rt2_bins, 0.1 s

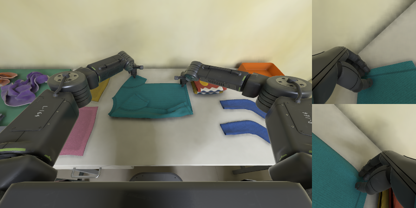R 647 -164 794, 0 0 -100, 100 0 0, 12, tips 12 27 105, 17 51 106, 3 51 105, -11 52 102, -23 53 92. L 729 140 793, 0 0 -100, -100 0 0, 13, tips 12 -26 104, 18 -52 105, 4 -52 105, -10 -53 102, -23 -54 92. Base. Head 0 54. Camera 125 0 1311, 58 0 -81, 0 -100 0

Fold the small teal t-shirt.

0 128 128 128 128 128 128 248 128 129 128 128 127 128 128 126 128 128 127 128 128 127 128 127 129 128 128 128 128 230 128 127 128 128 130 128 128 130 128 128 129 128 128 129 128 128 128 128 128 128
